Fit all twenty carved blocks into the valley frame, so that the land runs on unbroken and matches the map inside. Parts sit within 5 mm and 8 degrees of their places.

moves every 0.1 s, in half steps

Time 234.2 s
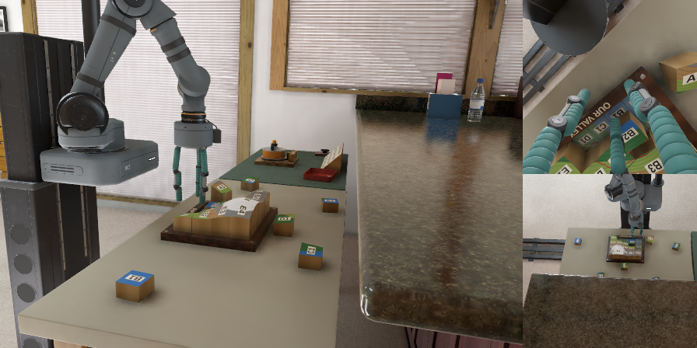C513 R455578511499600499522501597060e422457496

R510516497e516510503
R518510496
R520504496
R520498496
R522498496
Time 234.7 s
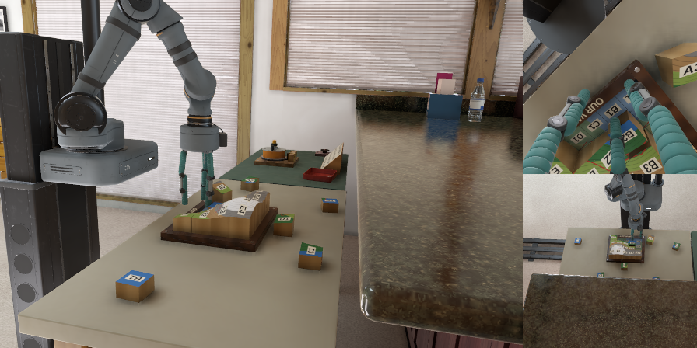C513 R459579510499600500522501597060e427459496

R518500496
R512502497
hold
hold
hold
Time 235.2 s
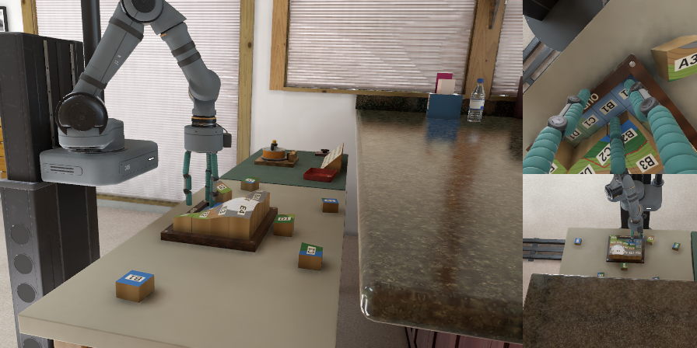C513 R461579509499600500522501597060e428459496

R498496500
R494494499
R494484499
R498468500500502500500
R504442498500508500500
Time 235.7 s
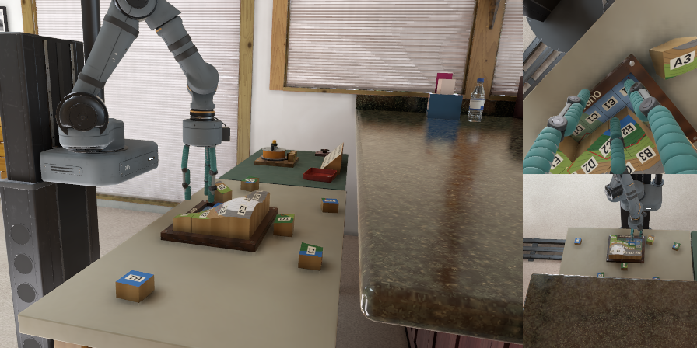C513 R461574509499600500523500597060e425457495

R511422493500518500507
R524426484500540502500
R536446477500560502500
R547472470498578502500
R553490467498590500500
